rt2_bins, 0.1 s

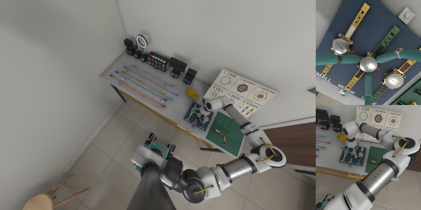R 543 -176 3, 0 0 -100, 5 -100 0, 37, tips 0 -25 167, 21 13 168, -22 13 168. Base. Camera 137 20 951, 31 18 -93, 49 -87 -1

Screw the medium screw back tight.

0 128 128 128 128 128 173 201 128 128 128 128 128 128 128 128 128 128 128 128
